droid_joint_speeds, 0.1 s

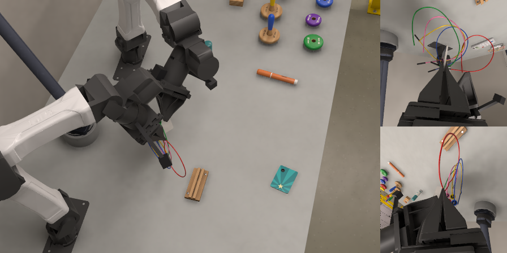R joints 45 -16 104 67 80 -96, 278 -98 204, 17 42 -89, -55 -71 -44, 0. L joints 44 10 86 70 45 -95, 266 -22 180, -37 -63 -68, 65 -70 29, 2. Camera 544 -771 1278, -16 55 -82, 97 23 -4

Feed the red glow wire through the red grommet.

[0.06, 0.00, 0.00, -0.02, 0.03, 0.06, 1.00, 0.00, 0.00, 0.00, 0.00, 0.00, 0.00, 1.00]
